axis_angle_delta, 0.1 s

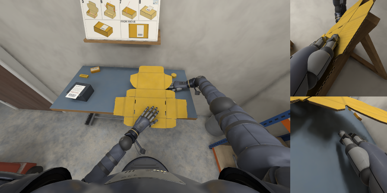R 643 -218 816, 6 34 -94, 17 92 34, 29, tips 55 104 74, 27 143 97, 4 153 102, -18 145 97, -40 121 88. L 423 -20 792, 70 -24 -67, -41 63 -66, 29, tips 56 -103 74, 26 -143 96, 5 -153 103, -18 -145 98, -40 -124 85. Base. Head 0 52. Camera 123 -1 1432, 62 0 -79, 0 -100 0

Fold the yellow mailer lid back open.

right position: 0.1 0.0 0.0; rotation: -0.16 0.70 -0.69 0.1; gripper: 2.9; thumb: 0.0 0.0 0.0; middle: 0.1 0.0 0.0; ring: 0.0 -0.1 0.1; little: 0.0 0.1 -0.2
left position: -0.7 0.2 -0.5; rotation: 0.17 0.98 0.06 8.7; gripper: 3.1; thumb: 0.4 0.3 0.2; index: 0.0 0.3 0.4; middle: 0.1 0.1 0.1; ring: 0.0 0.0 0.0; little: 0.0 -0.1 0.0
base: 0.0 0.0 0.0
head: 0.1 0.0
